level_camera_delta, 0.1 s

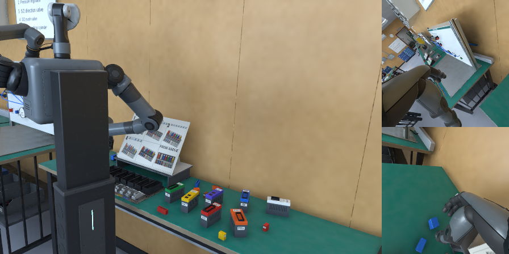R -502 607 1708, -10 99 -14, 1 14 99, 47, tips 17 15 123, 26 78 124, 6 79 124, -13 40 66. L -859 143 1659, 0 100 0, 68 0 -73, 96, tips 17 13 122, 29 -106 123, 6 -107 125, -18 -107 121. Base. Camera 694, 1 24 97, 100 -4 0

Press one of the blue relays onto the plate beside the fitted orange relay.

R514511556505530491501t500499500i500500500r500500500 L500500500 B500500500
